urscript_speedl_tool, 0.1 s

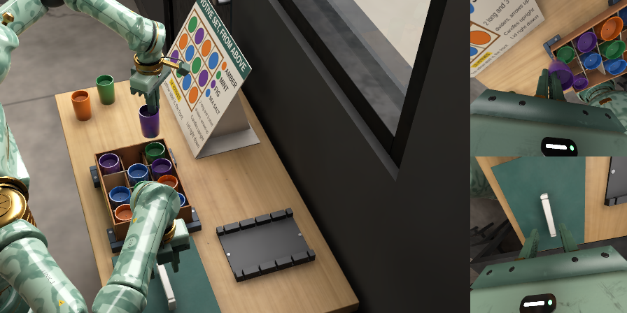R -130 1144 792, 1 100 0, 94 -1 33, 40. L -183 1080 1229, 0 100 0, -43 0 -90, 4. Base. Camera 1258, 1 71 70, 100 -2 0

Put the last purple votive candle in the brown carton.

speedl(in_tool([0.000, 0.000, 0.000, 0.00, 0.00, 0.00]), a=5) # right
rq_move(162) # right
speedl(in_tool([0.116, 0.210, -0.003, 0.00, 0.00, 0.00]), a=5) # left
rq_move(255) # left
set_base([0.000, 0.000, 0.00])
